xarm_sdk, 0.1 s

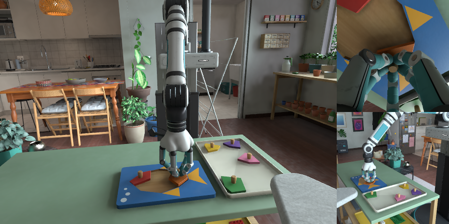R 704 -47 39, 0 0 -100, -2 100 0, 10, tips 0 -13 145, 12 -4 146, 8 11 145, -8 11 145, -13 -4 145. Base. Camera 1299 -79 416, -96 1 -28, 2 100 -3
arm.set_servo_cartesian([704.2, -47.5, 38.9, 179.9, -0.2, -178.7])
arm.set_gripper_position(56)
arm.move_thumb(0.0, -13.1, 145.2)
arm.move_index(12.4, -4.0, 145.7)
arm.move_middle(7.5, 10.9, 145.3)
arm.move_ring(-8.0, 10.8, 145.5)
arm.move_little(-12.8, -4.0, 145.3)
base.move(0.0, 0.0, 0.0)

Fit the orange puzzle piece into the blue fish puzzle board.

arm.set_servo_cartesian([703.6, -46.3, 34.9, 179.9, -0.2, -178.7])
arm.set_gripper_position(0)
arm.move_thumb(0.0, -2.3, 139.0)
arm.move_index(-2.9, 1.4, 136.6)
arm.move_middle(-1.3, -1.9, 136.5)
arm.move_ring(1.2, -2.8, 136.0)
arm.move_little(3.1, 1.0, 135.4)
base.move(0.0, -0.2, 0.0)
